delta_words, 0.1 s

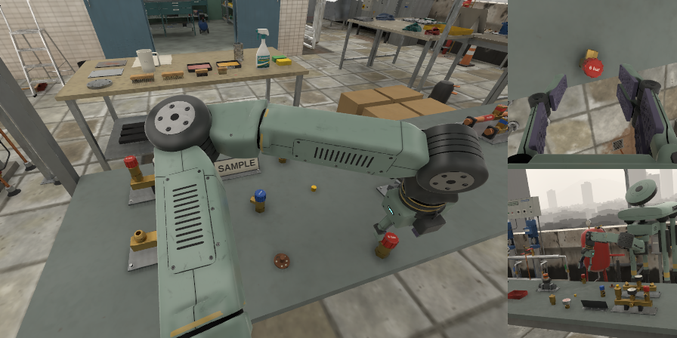R 305 414 290, 23 95 23, 96 -26 13, 64. Base. Head -7 40. Camera 538, 0 65 76, 100 0 0

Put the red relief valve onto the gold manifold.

R right 9 down 16 away 9 tipnear 11 ccw 16 tipleft 6 B500500500 E501500
